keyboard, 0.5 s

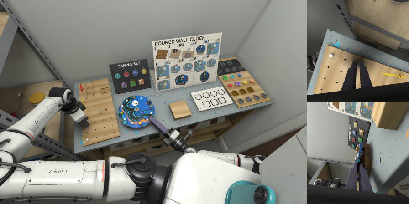R 17 702 328, -72 0 69, 0 100 0, 6. L -328 717 305, 0 100 0, -73 0 69, 11. Base. Camera 744, 3 85 53, 100 -4 0

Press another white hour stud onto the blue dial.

R> x6 L> d13 r38 w6 x11
